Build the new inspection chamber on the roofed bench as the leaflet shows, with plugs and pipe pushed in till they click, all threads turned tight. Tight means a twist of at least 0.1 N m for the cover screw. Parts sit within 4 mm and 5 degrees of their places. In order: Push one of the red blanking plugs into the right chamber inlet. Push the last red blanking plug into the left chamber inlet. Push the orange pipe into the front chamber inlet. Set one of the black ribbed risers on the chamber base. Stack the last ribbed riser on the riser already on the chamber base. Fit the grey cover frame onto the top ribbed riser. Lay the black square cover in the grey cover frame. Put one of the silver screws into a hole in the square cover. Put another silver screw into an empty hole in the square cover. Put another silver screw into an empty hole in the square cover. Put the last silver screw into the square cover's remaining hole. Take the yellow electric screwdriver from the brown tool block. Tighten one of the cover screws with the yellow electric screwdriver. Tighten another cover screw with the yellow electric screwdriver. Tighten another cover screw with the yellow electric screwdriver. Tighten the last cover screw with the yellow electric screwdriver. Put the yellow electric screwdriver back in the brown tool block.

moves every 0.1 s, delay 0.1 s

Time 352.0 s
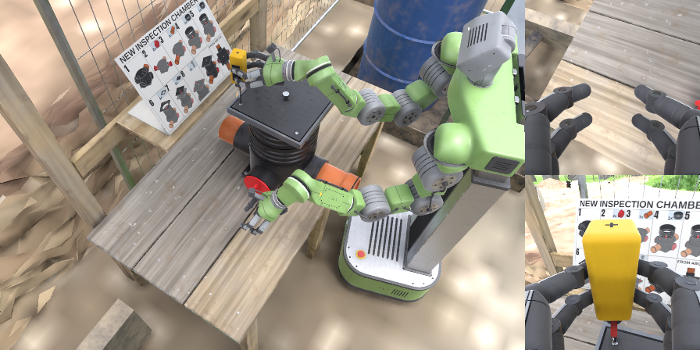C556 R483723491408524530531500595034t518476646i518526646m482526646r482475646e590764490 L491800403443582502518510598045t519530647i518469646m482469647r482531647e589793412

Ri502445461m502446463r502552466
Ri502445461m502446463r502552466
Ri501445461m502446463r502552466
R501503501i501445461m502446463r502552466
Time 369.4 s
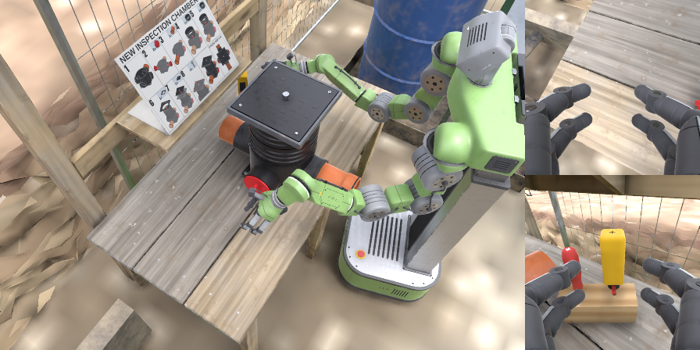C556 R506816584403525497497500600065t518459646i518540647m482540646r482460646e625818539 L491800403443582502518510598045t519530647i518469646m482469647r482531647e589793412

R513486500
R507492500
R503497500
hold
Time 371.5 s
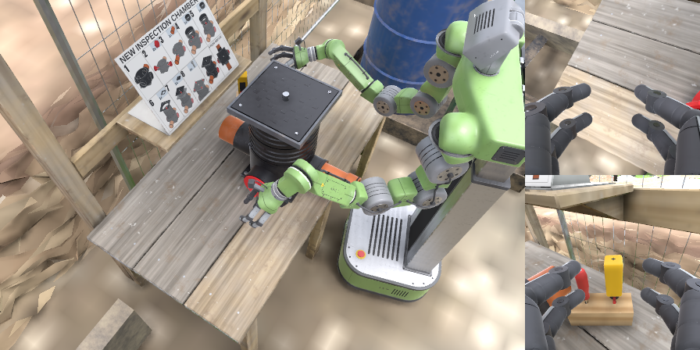C556 R512798584403525497496500600065t518459646i518540647m482540646r482460646e628807538 L491787403443582502518510598045t519530647i518469646m482469647r482531647e589781412

R501478500e499479501 L501479500e499480500
R501479500e499479501 L501479500e499480500
R501480500e499480500 L501480500e500480500
R501479499e499480500 L501479499e499480500
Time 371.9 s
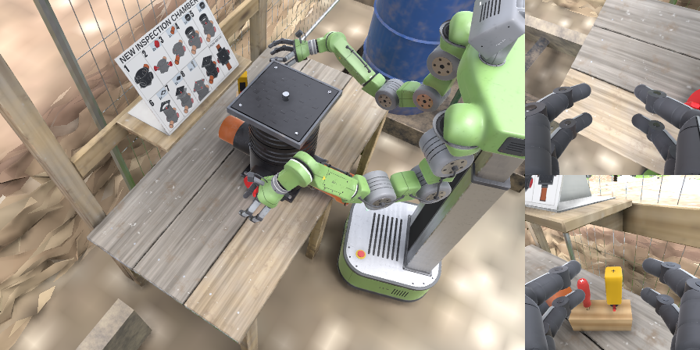C556 R512789585403525496496500600065t518459646i518540647m482540646r482460646e628799538 L491778403443582502518510598045t519530647i518469646m482469647r482531647e588773412

R501479499e499480500 L501479500e499480500
R501480499e499480500 L501480500e500480500
R501481500e499480500 L502481500e500481500
R501479500e499480501 L502480499e499480500
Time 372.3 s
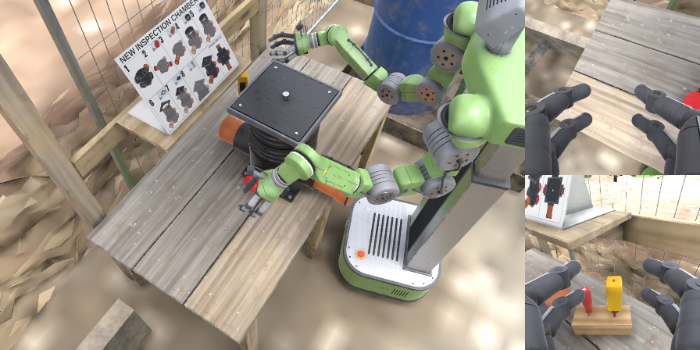C556 R512781584403525497496500600065t518459646i518540647m482540646r482460646e628790538 L491770403443582502518510598045t519530647i518469646m482469647r482531647e588765412

R501480500e499480501 L501480499e499480500
R501480500e499480501 L501480500e499480500
R501480500e499480500 L501480500e499481500
R501479500e499480501 L501479500e499480500
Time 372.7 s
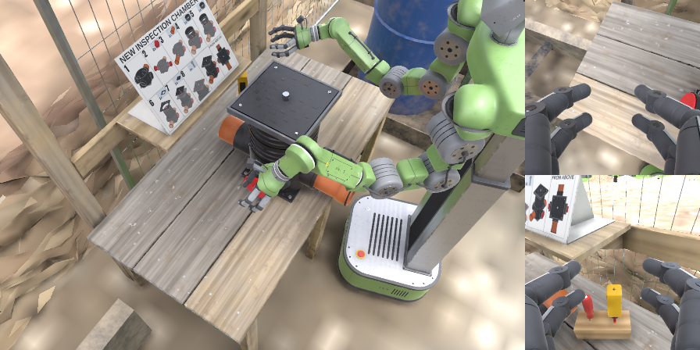C556 R512773585403525496496500600065t518459646i518540647m482540646r482460646e628782538 L491762403443582502518510598045t519530647i518469646m482469647r482531647e589756412

R501480499e499480500 L501480500e499480500
R501479499e499480500 L501480500e499480500
R501480500e499480500 L501480500e499481500
R501483500e500481500 L501483499e500482500
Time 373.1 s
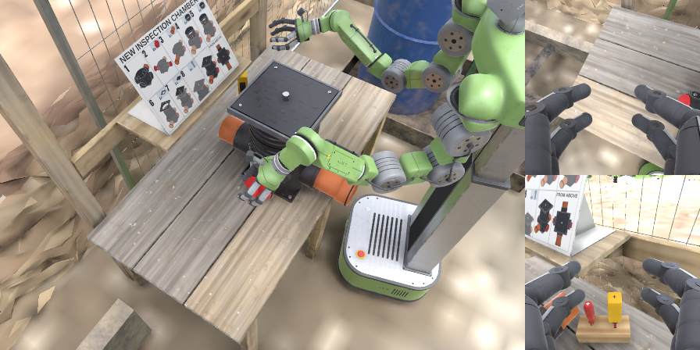C556 R512765584403525497496500600065t518459646i518540647m482540646r482460646e628774538 L491754403443582502518510598045t519530647i518469646m482469647r482531647e589748412

R501489500e500484500 L501488500e501487500
R501495499
R501498500 L501498500
hold
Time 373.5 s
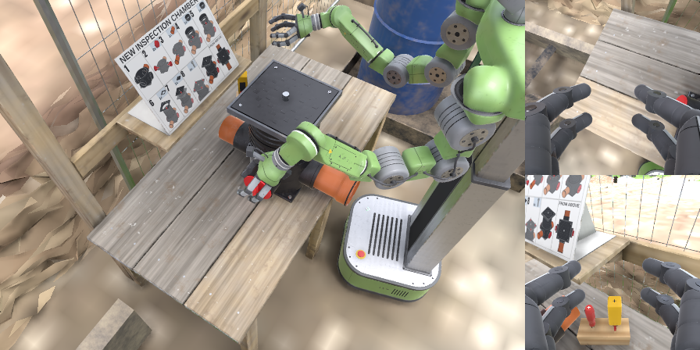C556 R512761584403525496496500600065t518459646i518540647m482540646r482460646e628768538 L491750403443582502518510598045t519530647i518469646m482469647r482531647e589743412

hold
hold
R500495496503498499500t500502500i500498500m500498500r500502500
R498492493507496498500t500508500i500495500m500492500r500508500
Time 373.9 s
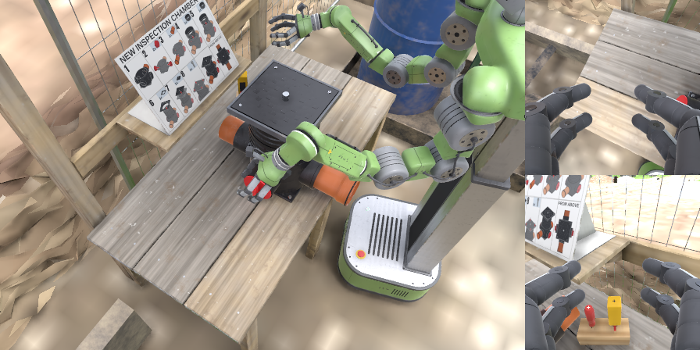C556 R512761584403525496496500600065t518459646i518540647m482540646r482460646e628768538 L490750403443582502518510598045t519530647i518469646m482469647r482531647e589743412

R496489490510494497500t500511500m500494500r500510500
R495487487512492496500t500505500i500495500m500495500r500505500
R493485485514491495500t500504500i500495500m500495500r500505500
R492484484515490495500i500495500
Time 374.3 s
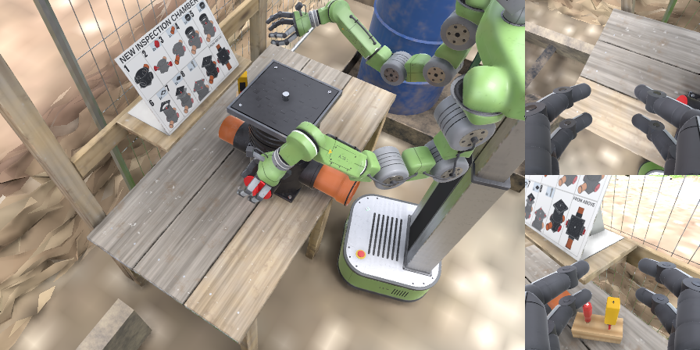C556 R510757580405531491486485598051t518468646i518535647m482534647r482467647e626766539 L491750403443582502518510598045t519530647i518469646m482469647r482531647e589743412

R493484484516490495500t500505499i500493499m500494499r500507499
R493483484516490495500t500516496i500478494m500478494r500523494
R493483483516490494500t501500500i500499500m500500501r500499500
R493482484516490494500m500505501
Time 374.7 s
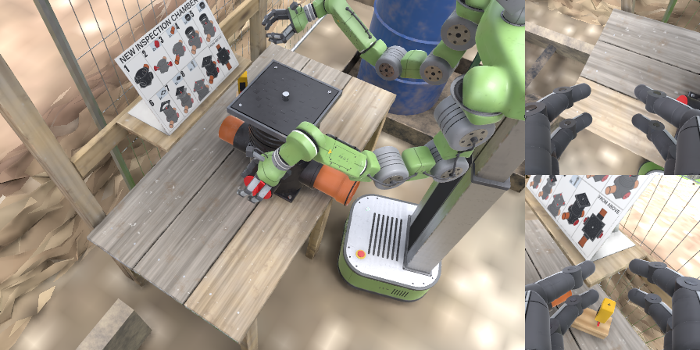C556 R506751573409540486471465589026t518478644i518521644m482520644r482481644e620761541 L491750403443582502518510598045t519530647i518469646m482469647r482531647e589743412

R493483483515490495500r500488503
R492483483515490495500
R492483483516490495500
R493483483516490495500
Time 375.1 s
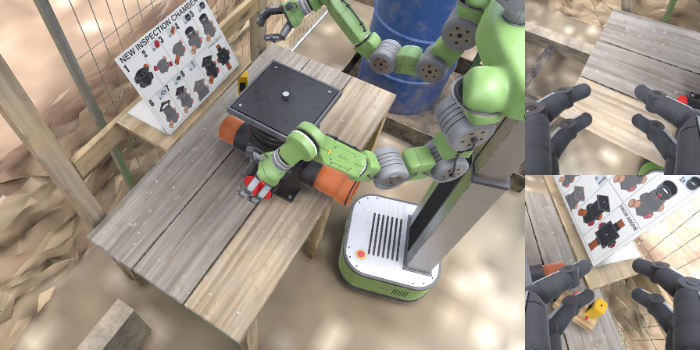C556 R503744566415550484456449574043t519471646i518529646m482530646r482470647e613754541 L491750403443582502518510598045t519530647i518469646m482469647r482531647e589743412

R493483482516490496500
R492482482516489496500
R492483483516490496500
R493484482516490496500
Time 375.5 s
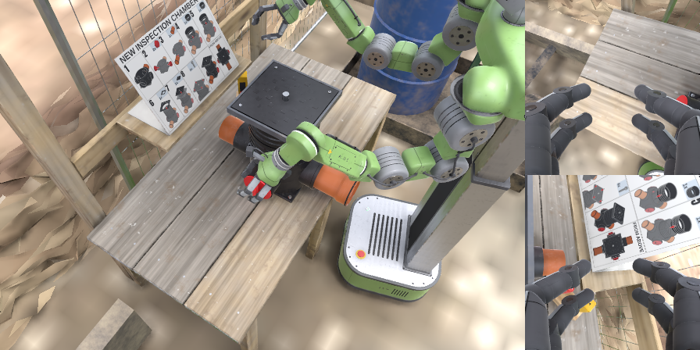C556 R499738559421559485443437553043t519471646i518529646m482530646r482470647e605747540 L491750403443582502518510598045t519530647i518469646m482469647r482531647e589743412

R495485481516490496500
R496485481516490496500
R498486481516490496500
R501489480516490496500
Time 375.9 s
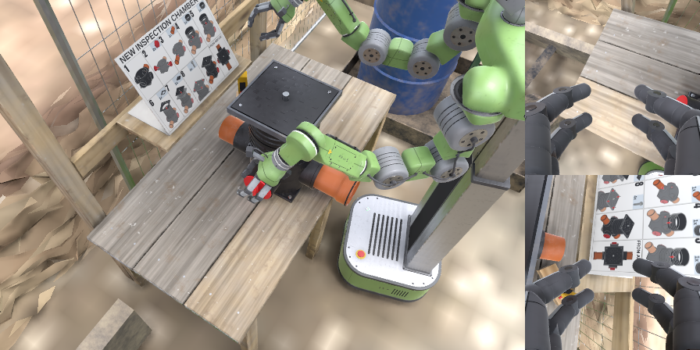C556 R497732551427567488433431529043t519471646i518529646m482530646r482470647e599740537 L490750403443582502518510598045t519530647i518469646m482469647r482531647e589743412

R503490479516490496500
R505493479516490496500
R507494478516490497500
R509495478516490497500
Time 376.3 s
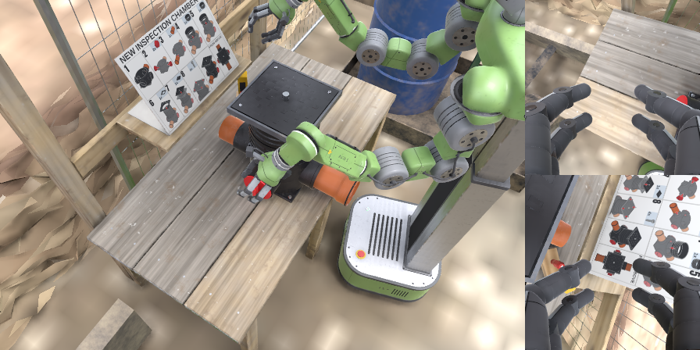C556 R498729543432573494427432502043t519471646i518529646m482530646r482470647e595736532 L490750403443582502518510598045t519530647i518469646m482469647r482531647e589743412

R512497477516490496500
R513499477516491496500
R514500477516491496500
R515500477516490496500
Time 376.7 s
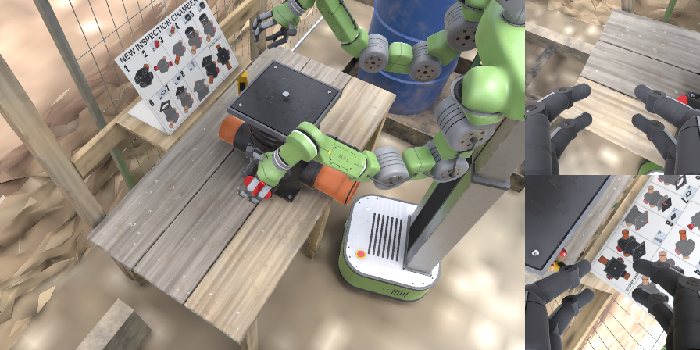C556 R502728533436577503425438476043t519471646i518529646m482530646r482470647e595736525 L490750403443582502518510598045t519530647i518469646m482469647r482531647e589743412

R516501476516490496500
R515500475516491496500
R516500475517491496500
R516500474517491496500
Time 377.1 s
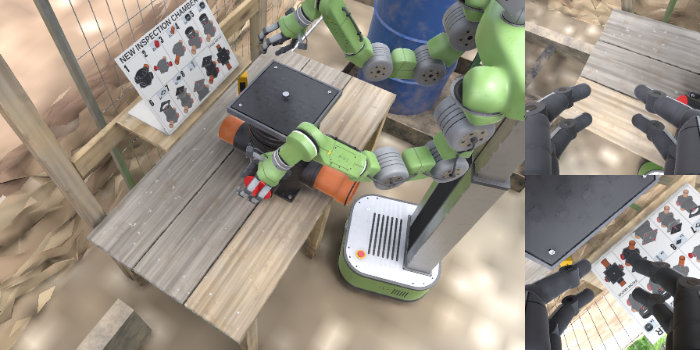C556 R508729523439578513427451453043t519471646i518529646m482530646r482470647e597738516 L490750403443582502518510598045t519530647i518469646m482469647r482531647e589743412

R516502474517491496500
R516500474516491496500
R517501474516491496500
R517501473517492496500
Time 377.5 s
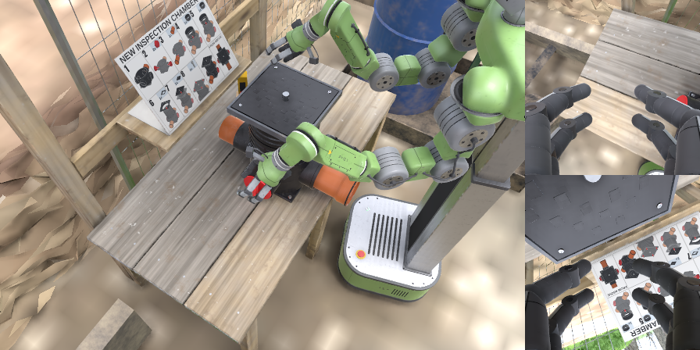C556 R514729512441577524432469433043t519471646i518529646m482530646r482470647e599740507 L490750403443582502518510598045t519530647i518469646m482469647r482531647e589743412

R517501474517492496500
R516502475516492496500
R513508479514493497500
R509515484511495497500
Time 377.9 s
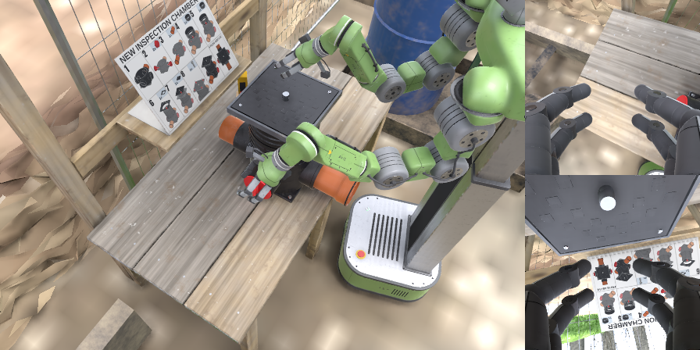C556 R521730502441573535440490421043t519471646i518529646m482530646r482470647e603743497 L490750403443582502518510598045t519530647i518469646m482469647r482531647e589743412

R504524491508496498500
R500530497505498499500
R498528501
R499520503
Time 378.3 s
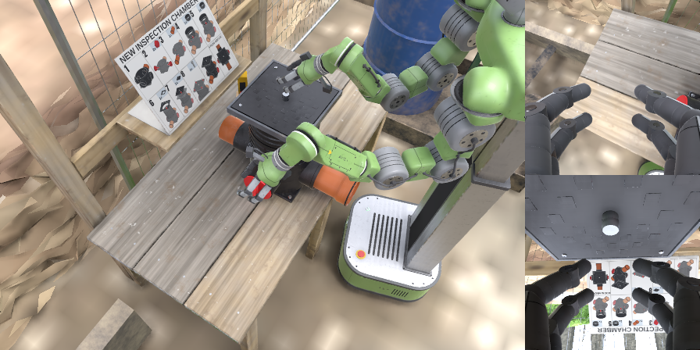C556 R522741498442571540444500417043t519471646i518529646m482530646r482470647e607751494 L490750403443582502518510598045t519530647i518469646m482469647r482531647e589743412

R500510502
hold
hold
hold
hold
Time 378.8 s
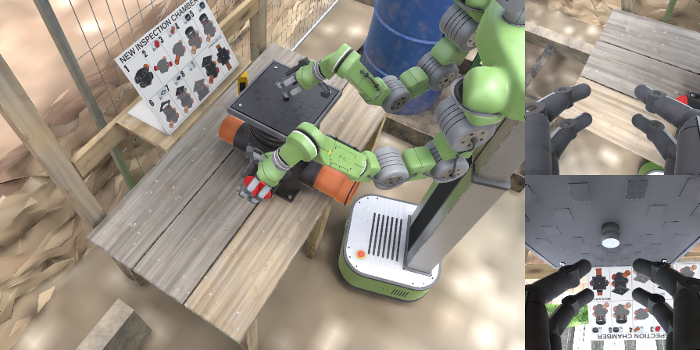C556 R521745499442571540444500417043t519471646i518529646m482530646r482470647e609754495 L490750403443582502518510598045t519530647i518469646m482469647r482531647e589743412

hold
R502499502
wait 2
R501500501
hold
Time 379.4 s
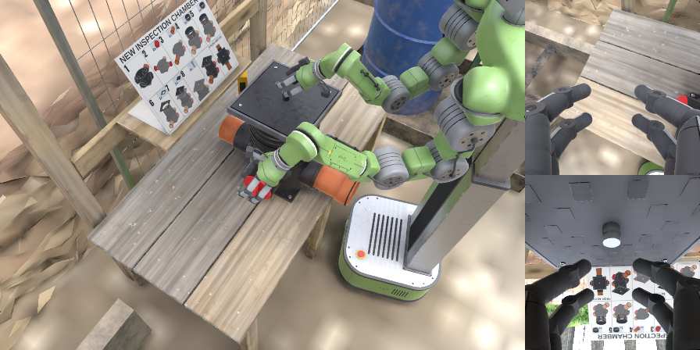C556 R521745499442571540444500417043t519471646i518529646m482530646r482470647e609754495 L490750403443582502518510598045t519530647i518469646m482469647r482531647e589743412

R501501501
R500506502
R499513503
R498518504
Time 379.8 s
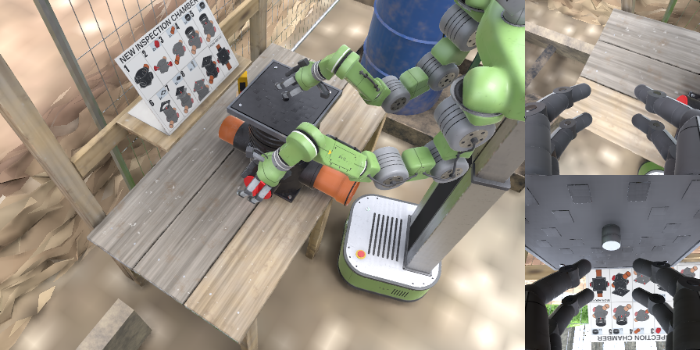C556 R521747499442571540444500417043t519471646i518529646m482530646r482470647e609755495 L490750403443582502518510598045t519530647i518469646m482469647r482531647e589743412

R498520503
R498519503500499500500
R499514502
R500507501
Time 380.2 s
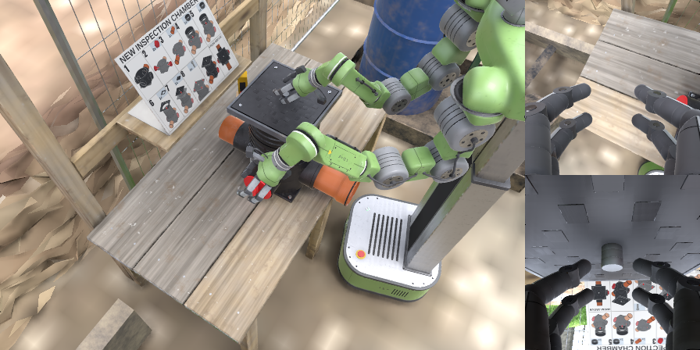C556 R519755500441571539444500417043t519471646i518529646m482530646r482470647e611758497 L490750403443582502518510598045t519530647i518469646m482469647r482531647e589743412

R501502501
hold
R502499501t500502500i500497500m500498500r500503500
Rt500504500i500495500m500496500r500505500
Rr500505500
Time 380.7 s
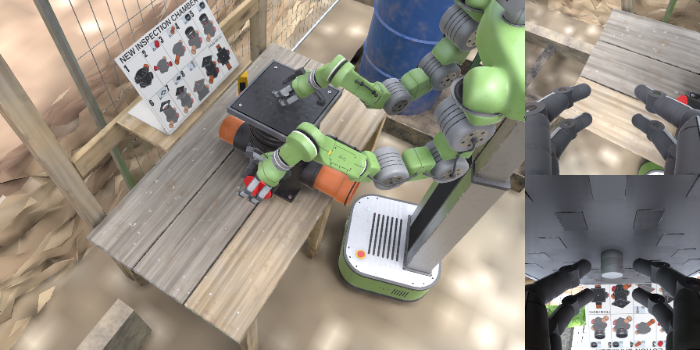C556 R519756500441571539444500417042t519471646i518529646m482530646r482471647e612760498 L490750403443582502518510598045t519530647i518469646m482469647r482531647e589743412

Rt500504500i500495500m500496500r500505500
Rt500504500i500495500m500496500r500505500
Rt500504500i500495500m500496500r500505500
Rt500504500i500495500m500496500r500505500
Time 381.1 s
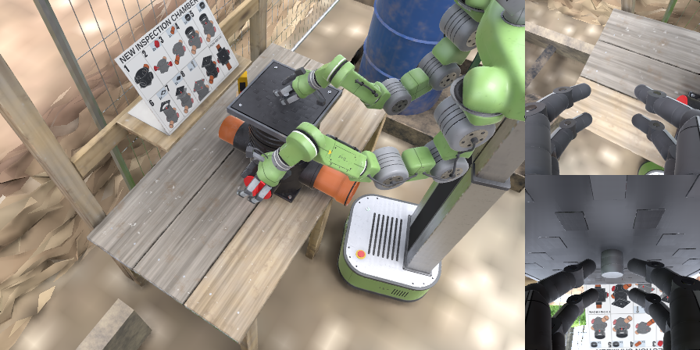C556 R519756500441571539444500417031t519476646i518523646m482525646r482477647e612759498 L490750403443582502518510598045t519530647i518469646m482469647r482531647e589743412

Rt500504500i500495500m500496500r500505500
Rt500504500i500495500m500496500r500505500
Rt500504501i500501500m500496501r500505500
Rt500499501i500501500m500496501r500505500
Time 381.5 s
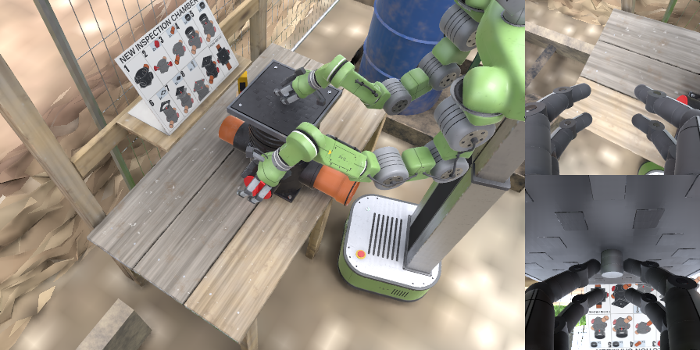C556 R519756500441571539444500417022t519481646i518519647m482520646r482482647e612759498 L490750403443582502518510598045t519530647i518469646m482469647r482531647e589743412

Rm500496500r500505500
Rm500494500r500505500
Rm500494500r500506500
Rm500495500r500506500
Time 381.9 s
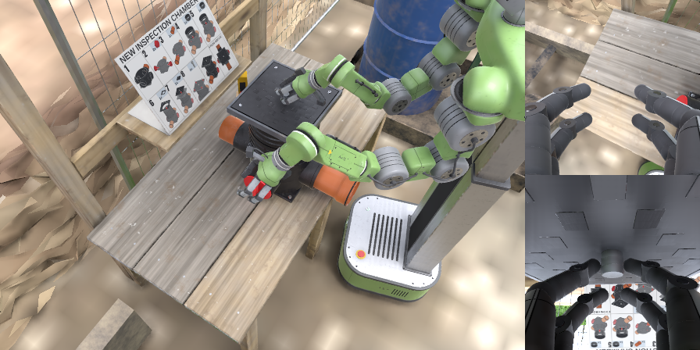C556 R519756500441571539444500417024t519480647i518520647m482516647r482488647e612759498 L490750403443582502518510598045t519530647i518469646m482469647r482531647e589743412

Rm500494500r500506500
Rm500494500
Rm500494500
Rt499509497i500489496m500489495r500511495
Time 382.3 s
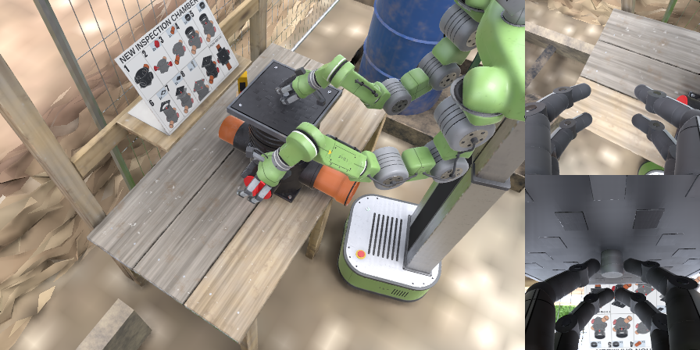C556 R519756500441571539444500417024t519480647i518520647m482509647r482494647e612759498 L490750403443582502518510598045t519530647i518469646m482469647r482531647e589743412

Rt499525489i500467484m500469480r500532479
Rt500504499i500495499m500493498r500506498
Rt500518492i500474488m500473485r500526484
Rt500532482i500457472m500457466r500542465
Rt500539474i500449460m500451452r500549451
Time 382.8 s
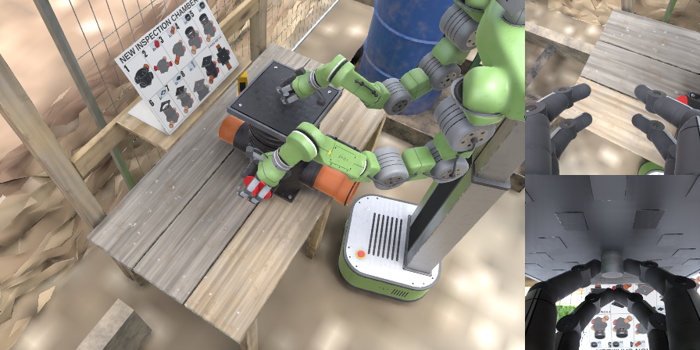C556 R519756500441571539444500417018t518483646i518517646m482506647r482496647e612760498 L490750403443582502518510598045t519530647i518469646m482469647r482531647e589743412

Rt500538475r500549452e493505497
Rt500536477i500452464m500453457r500547456
Rt500530483i500457472m500459467r500542466
Rt500524488i500464480m500465476r500536475
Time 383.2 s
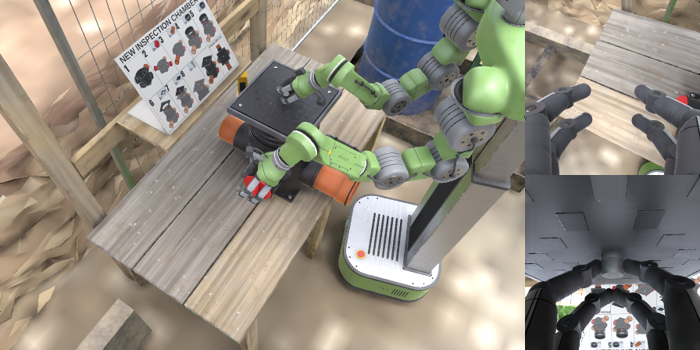C556 R519756500441571539444500417017t519484646i518517646m482505646r482495647e612760497 L490750403443582502518510598045t519530647i518469646m482469647r482531647e589743412

Rt500518492i500472487m500472483r500529483
Ri500473487m500473484r500528483
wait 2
R502497501
R502495501
R502495501500499500500t500521491i500470485m500470481r500531480
Rt500525488i500465481m500465476r500536475
R503498501500499500500t500529484i500460475m500461470r500540469
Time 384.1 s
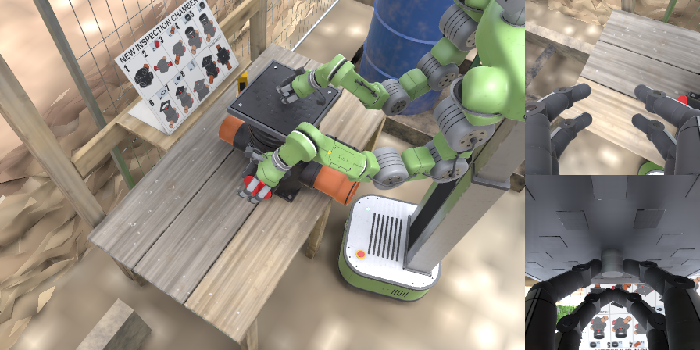C556 R519756500441571539445500416018t519483646i518517646m482505646r482496647e612760497 L490750403443582502518510598045t519530647i518469646m482469647r482531647e589743412

R503500500t499532482i500456471m500457465r500544464
Rt499535478i500452465m500454459r500547458
Rt499530483i500458472m500459467r500542466
Rt500524488i500465480m500465476r500535475
hold
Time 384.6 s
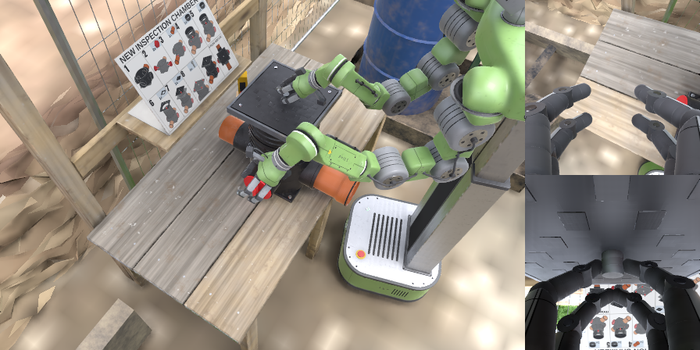C556 R519756500441571539445500416017t519484646i518517646m482505646r482496647e612761497 L490750403443582502518510598045t519530647i518469646m482469647r482531647e589743412

Rt500527485i500460476m500461471r500539470
Rt500522489i499467482m500467478r500533477
Rt500518492i499473487m500472483r500528483
Ri499473487
Ri499473487
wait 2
R502497500
R502495500
R502495500500499501500t500521491i499470485m500470481r500531480
R502496501500498501500t500525488i499465481m500465476r500536475
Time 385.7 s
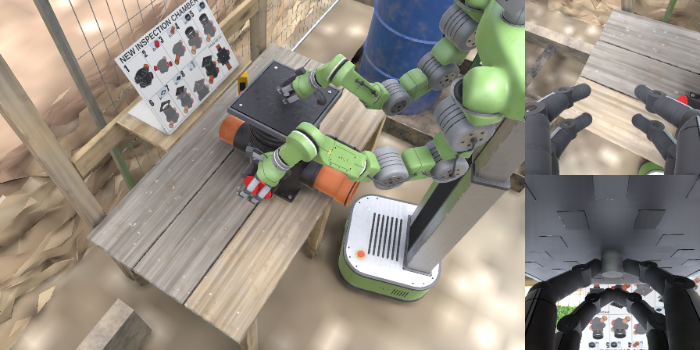C556 R519756500441571539446500416018t519483646i518517646m482505646r482496647e612760497 L490750403443582502518510598045t519530647i518469646m482469647r482531647e589743412

R502498501t499529484i499460475m500461470r500540469
R502500501t499532481i499456470m500457464r500543463
Rt499526486i499462477m500463473r500538472
Rt500520491i499470484m500470481r500530480
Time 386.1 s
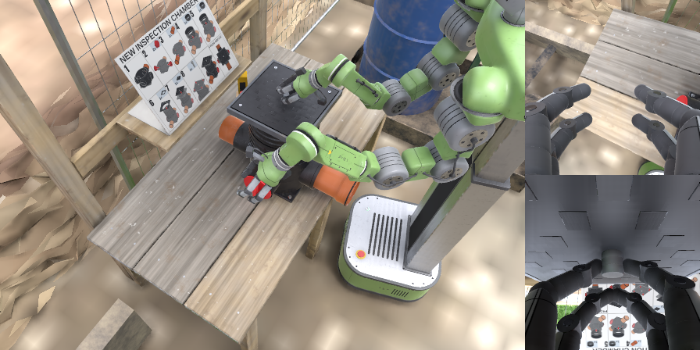C556 R519756500440571538447500415017t519484646i518517646m482505646r482496646e612761498 L491750403443582502518510598045t519530647i518469646m482469647r482531647e589743412

Rt500521490i499467483m500468479r500533478
Rt500525486i499462477m500463473r500538472
R502499500t500520491i499469484m500469481r500531480
R502497500499499500500t500518492i499472486m500472483r500528482
R502495501
R502497501500499500500t499520491i499470484m500470481r500531480
R502500501500499500500t499524488i500464480m500465476r500535475
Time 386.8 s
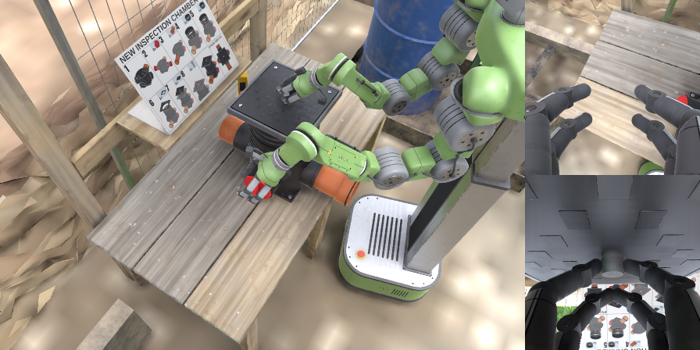C556 R519756500440571537448500415018t519484646i518517646m482505647r482496647e612761498 L490750403443582502518510598045t519530647i518469646m482469647r482531647e589743412

Ri500465480
Rt500518492i500472486m500472483r500528482
Rt500522489i500467482m500467478r500533477
Rt500526487i500462477m500463473r500538472
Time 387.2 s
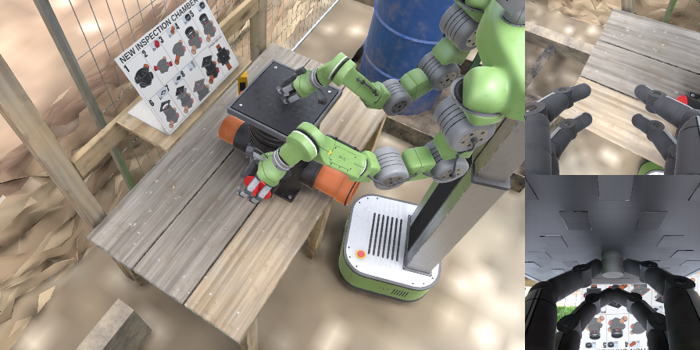C556 R519756500440571536448500414017t519484646i518517646m482505647r482496647e613761498 L490750403443582502518510598045t519530647i518469646m482469647r482531647e589743412

Rt500531482i500456470m500457465r500543464e498504500
R502497501500499500500t499526487i500462477m500462473r500538472
R502495501t499519491i500470484m500470481r500530480
R502497501
R502499501500499501500t500524489i500464480m500465476r500535475
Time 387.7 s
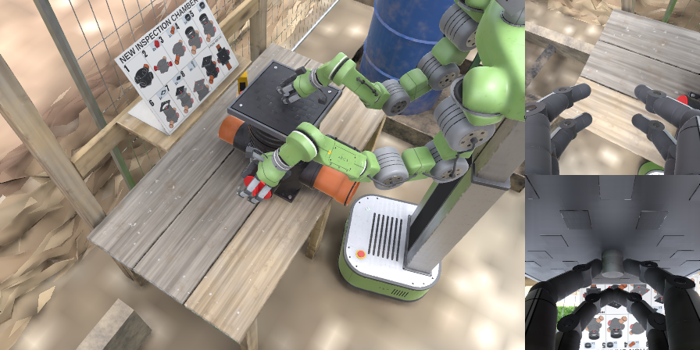C556 R519756500440571536449500414017t519484646i518517646m482505646r482496647e612761498 L490750403443582502518510598045t519530647i518469646m482469647r482531647e589743412

R503500501t500527485i500460475m500461470r500540469
Rt500531483i500456470m500457465r500543464
Rt499534479i500452464m500454459r500546458
Rt499537476i500449459m500451453r500549452
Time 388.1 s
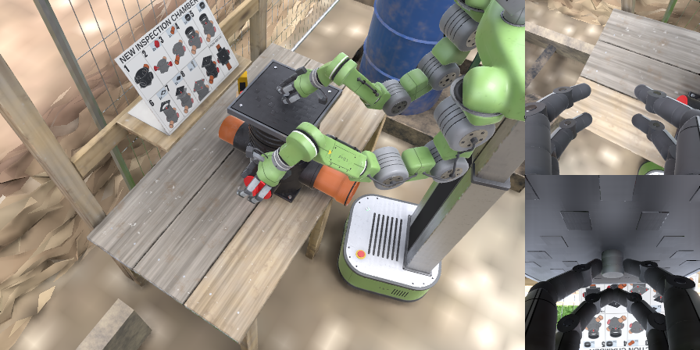C556 R519756500439571536449500414016t519485646i518517646m482505646r482496646e613762498 L490750403443582502518510598045t519530647i518469646m482469647r482531647e589743412

Rt500529484i500458473m500459468r500541467
Rt500510496i500483494m500484492r500516492
Rt500499500i500500501m500501500r500499500
Rt500499500i500501500m500501500r500499500
Rt500498500i500502500m500501500r500499500
Ri500502499m500501499r500499499
Rt500495500i500505499m500506499r500494499
